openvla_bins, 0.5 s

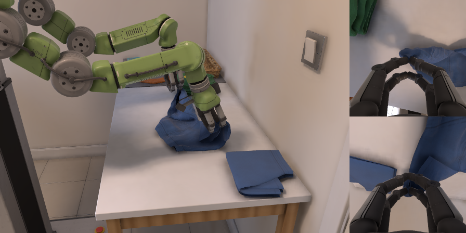R 128 29 938, 36 76 54, -37 -42 83, 0, tips 19 -4 147, 18 5 147, -18 9 145, -18 -7 145. L 2 -117 1218, 15 86 49, 37 42 -83, 0, tips 19 8 144, 18 -6 142, -18 -5 142, -18 5 142. Base. Camera 1336, -1 -89 -45

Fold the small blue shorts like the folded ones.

99 101 107 125 124 135 0 128 128 128 128 128 128 128 128 128 128 128 128 100 105 101 128 128 127 0 128 128 128 128 128 128 128 128 128 128 128 128 128 128 128
